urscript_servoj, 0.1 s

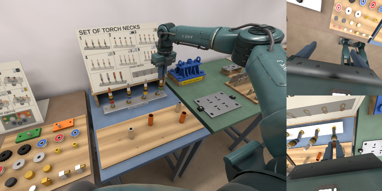R joints 102 43 -108 63 -78 85 -166, 578 -347 965, 0 0 -100, 8 -100 0, 11. L joints 5 107 12 124 113 -94 36, 314 364 1067, 0 0 -100, 0 -100 0, 110. Torso joints 378. Base. Head -24 41. Camera 107 -34 1315, 69 -31 -65, -41 -91 0
servoj([1.7741, 0.7434, -1.8890, 1.1022, -1.3545, 1.4772, -2.8935]) # right
rq_move(231) # right
servoj([0.0848, 1.8629, 0.2012, 2.1695, 1.9740, -1.6353, 0.6288]) # left
rq_move(0) # left
set_torso([0.378])
set_base([0.000, 0.000, 0.0000])
set_head([-0.4186, 0.7140])

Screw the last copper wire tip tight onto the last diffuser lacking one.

servoj([1.7669, 0.7439, -1.8903, 1.1017, -1.3563, 1.4695, -2.8769]) # right
rq_move(255) # right
servoj([0.0813, 1.8652, 0.2031, 2.1687, 1.9748, -1.6333, 0.6283]) # left
